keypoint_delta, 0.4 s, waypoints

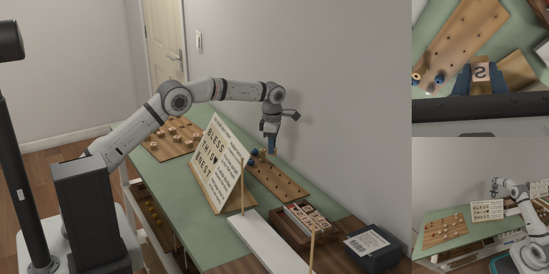R 205 794 1410, 0 100 -1, -28 0 -96, 27. Base. Camera 978, -2 46 89, 100 5 0

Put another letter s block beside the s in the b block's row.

R499500501493500475509500526 B455500496
